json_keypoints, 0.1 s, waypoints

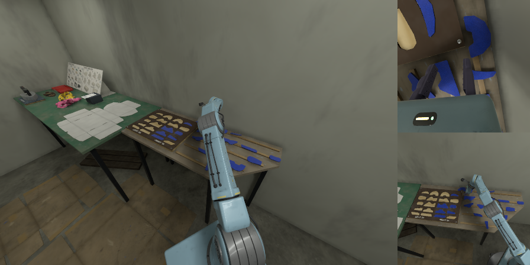R 770 -264 69, 48 18 -86, 46 -88 8, 53. Head -26 38. Camera 17 147 619, 71 -35 -62, -44 -90 0
{"arm": {"points": [712.8, -284.7, 172.4, 753.5, -231.6, 66.4, 787.1, -295.9, 72.1]}, "head": [-0.455, 0.663]}

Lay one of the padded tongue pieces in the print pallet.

{"arm": {"points": [696.1, -304.7, 176.3, 732.3, -256.5, 66.4, 765.4, -321.0, 73.1]}}
